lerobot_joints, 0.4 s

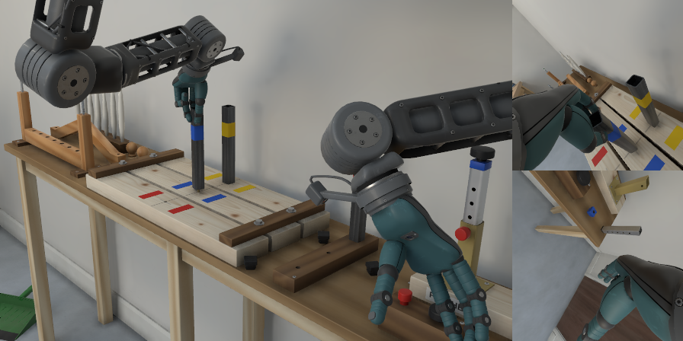R joints 0 44 -121 121 13 -104 154, -236 -246 197, -77 -11 -63, 45 -79 -41, 96, tips 15 -12 123, 21 106 124, 4 106 125, -13 107 122. L joints -6 22 -18 112 -15 -83 65, 446 280 225, -1 0 -100, -75 -66 1, 11, tips 18 -34 123, 23 -68 125, 6 -53 120, -10 -40 60. Torso joints 610. Base. Camera -816 -216 565, 91 25 -33, 27 -96 1
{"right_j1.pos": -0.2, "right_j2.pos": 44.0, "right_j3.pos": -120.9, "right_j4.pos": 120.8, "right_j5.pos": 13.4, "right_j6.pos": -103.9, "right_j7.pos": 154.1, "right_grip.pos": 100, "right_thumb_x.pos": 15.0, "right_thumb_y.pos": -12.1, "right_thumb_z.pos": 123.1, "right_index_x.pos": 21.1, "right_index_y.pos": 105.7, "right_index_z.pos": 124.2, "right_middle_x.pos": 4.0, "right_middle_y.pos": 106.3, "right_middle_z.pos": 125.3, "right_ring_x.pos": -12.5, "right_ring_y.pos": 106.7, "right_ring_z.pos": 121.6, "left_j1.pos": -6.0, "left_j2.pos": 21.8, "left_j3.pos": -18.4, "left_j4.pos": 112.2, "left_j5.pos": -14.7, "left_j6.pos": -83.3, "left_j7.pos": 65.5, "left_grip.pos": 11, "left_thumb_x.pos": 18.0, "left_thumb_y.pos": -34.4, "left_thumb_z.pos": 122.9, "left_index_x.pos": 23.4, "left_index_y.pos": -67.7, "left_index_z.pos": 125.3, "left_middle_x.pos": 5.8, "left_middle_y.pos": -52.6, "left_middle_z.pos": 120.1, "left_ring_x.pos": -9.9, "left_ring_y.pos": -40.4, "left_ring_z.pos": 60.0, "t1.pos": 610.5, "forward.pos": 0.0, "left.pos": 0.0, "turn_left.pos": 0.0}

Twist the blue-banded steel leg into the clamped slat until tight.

{"right_j1.pos": -0.1, "right_j2.pos": 44.3, "right_j3.pos": -120.9, "right_j4.pos": 121.0, "right_j5.pos": 13.4, "right_j6.pos": -103.9, "right_j7.pos": 154.0, "right_grip.pos": 100, "right_thumb_x.pos": 14.9, "right_thumb_y.pos": -12.0, "right_thumb_z.pos": 123.1, "right_index_x.pos": 21.1, "right_index_y.pos": 105.6, "right_index_z.pos": 124.2, "right_middle_x.pos": 3.9, "right_middle_y.pos": 106.3, "right_middle_z.pos": 125.3, "right_ring_x.pos": -12.6, "right_ring_y.pos": 106.7, "right_ring_z.pos": 121.6, "left_j1.pos": -4.0, "left_j2.pos": 47.7, "left_j3.pos": -23.2, "left_j4.pos": 110.9, "left_j5.pos": 27.0, "left_j6.pos": -50.6, "left_j7.pos": 24.6, "left_grip.pos": 0, "left_thumb_x.pos": 21.0, "left_thumb_y.pos": -75.2, "left_thumb_z.pos": 97.9, "left_index_x.pos": 19.6, "left_index_y.pos": -37.8, "left_index_z.pos": 113.2, "left_middle_x.pos": 5.9, "left_middle_y.pos": -51.3, "left_middle_z.pos": 120.2, "left_ring_x.pos": -9.9, "left_ring_y.pos": -40.9, "left_ring_z.pos": 57.3, "t1.pos": 610.4, "forward.pos": 0.0, "left.pos": 0.1, "turn_left.pos": 0.0}
